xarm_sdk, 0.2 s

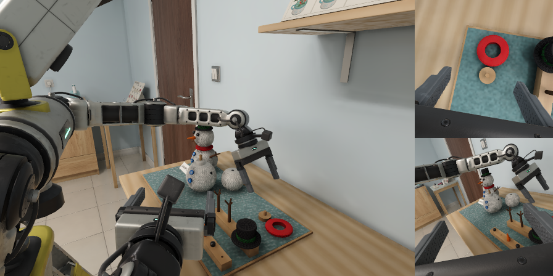R 285 -179 270, 41 91 -7, 91 -41 -5, 110. L 606 20 131, 20 -43 -88, -98 -13 -17, 92. Base. Camera 205 -544 498, 35 89 -31, 93 -37 -2
right.set_servo_cartesian([284.9, -178.8, 269.5, -144.9, -85.1, 30.6])
right.set_gripper_position(850)
left.set_servo_cartesian([606.3, 19.6, 131.4, -169.4, -26.5, -87.5])
left.set_gripper_position(708)
base.move(0.0, 0.0, 0.0)

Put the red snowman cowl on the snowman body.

right.set_servo_cartesian([284.8, -178.7, 269.6, -144.7, -85.1, 30.4])
left.set_servo_cartesian([611.0, -23.2, 94.6, -175.2, -35.3, -73.0])
base.move(0.1, 0.0, 0.0)
